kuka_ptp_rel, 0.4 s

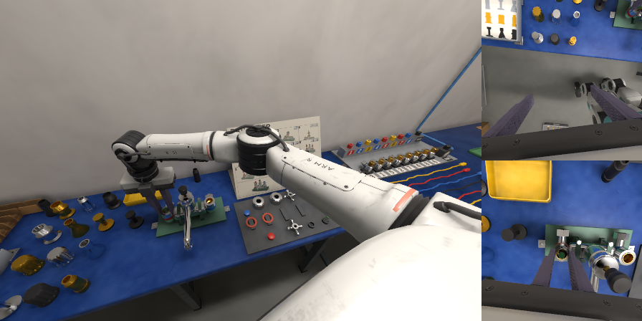R joints 82 -3 -90 52 -96 86 -106, 546 26 92, 0 0 -100, -33 -94 0, 29. L joints 111 80 -80 122 -70 113 -134, 320 360 311, 0 0 -100, 0 -100 0, 128. Torso joints 373. Base. Head -30 40. Camera 144 -42 572, 66 -38 -64, -50 -87 0

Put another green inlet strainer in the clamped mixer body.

R: PTP_REL {A1 2.72, A2 0.46, A3 1.29, A4 1.16, A5 1.40, A6 2.66, A7 0.47}
